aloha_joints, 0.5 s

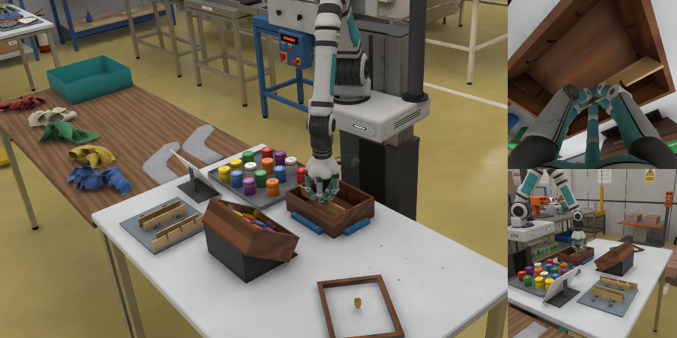R joints -28 22 133 -1 24 34, 393 174 73, 1 -1 -100, 100 -9 1, 11, tips 0 -7 145, 12 -2 147, 8 14 146, -9 14 147, -12 -2 147. Torso joints 758. Base. Camera 1522 1267 1044, -55 -69 -48, -75 66 -10
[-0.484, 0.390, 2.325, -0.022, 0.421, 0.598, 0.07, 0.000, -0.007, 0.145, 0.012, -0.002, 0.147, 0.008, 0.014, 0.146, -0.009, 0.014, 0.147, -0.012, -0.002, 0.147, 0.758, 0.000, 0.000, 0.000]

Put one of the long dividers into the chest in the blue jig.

[-0.494, 0.386, 2.338, -0.025, 0.412, 0.610, 0.00, 0.000, -0.006, 0.143, 0.008, 0.002, 0.145, 0.007, 0.010, 0.144, -0.007, 0.009, 0.145, -0.010, 0.002, 0.145, 0.758, 0.000, 0.000, 0.000]
